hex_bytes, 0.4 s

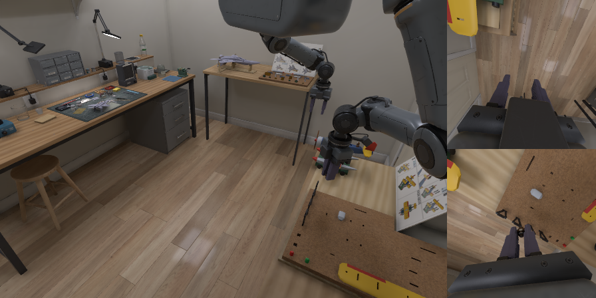R 363 532 667, -1 100 0, 22 0 -98, 16. L 497 544 1214, 0 100 0, -87 0 49, 48. Base. Camera 1534, 1 55 84, 100 -1 0

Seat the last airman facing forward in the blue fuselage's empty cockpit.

9866A27B4802809E07FFF8008008008008008007E0800800800
